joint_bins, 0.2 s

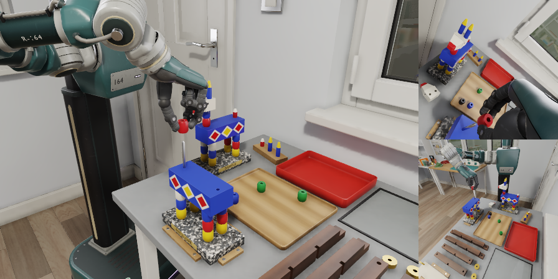R joints 116 64 -106 99 128 -67 -45, 501 -194 235, 1 1 -100, 25 97 1, 13, tips 15 32 124, 23 60 125, 6 61 125, -11 43 56, -22 42 50. Torso joints 565. Camera 876 -628 457, -53 74 -41, 82 58 -1

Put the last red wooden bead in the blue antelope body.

125 130 127 130 126 131 127 0 128 128 128 128 128 128 128 128 128 128 128 128 128 128 128 128
